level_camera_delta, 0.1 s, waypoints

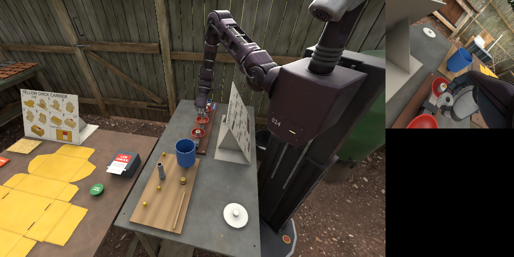R 42 584 813, 0 100 7, -36 7 -93, 20, tips 12 24 104, 20 57 105, 5 55 105, -9 36 47, -18 35 43. Base. Camera 758, -2 65 76, 100 3 0

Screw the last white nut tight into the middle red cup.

R503506526500490498486t502516495i499491497m500493497r501499501l500500500 B500500500
